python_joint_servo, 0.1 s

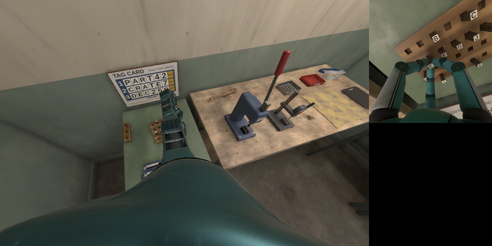R joints -19 48 37 -23 -110 -49, 560 135 59, 1 11 -99, 44 89 11, 11, tips 0 -14 152, 12 7 152, -12 7 153. Torso joints 769. Base. Camera 99 9 800, 53 7 -84, 12 -99 0
arm.servo_j([-0.325, 0.844, 0.643, -0.406, -1.923, -0.855])
arm.gripper.move(0.011)
arm.move_thumb(0.000, -0.014, 0.152)
arm.move_index(0.012, 0.007, 0.152)
arm.move_middle(-0.012, 0.007, 0.153)
torso.move(0.769)
base.move(0.000, 0.000, 0.000)

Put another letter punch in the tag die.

arm.servo_j([-0.325, 0.848, 0.619, -0.404, -1.903, -0.846])
arm.gripper.move(0.000)
arm.move_thumb(0.000, -0.007, 0.149)
arm.move_index(0.006, 0.004, 0.149)
arm.move_middle(-0.004, 0.002, 0.148)
torso.move(0.793)
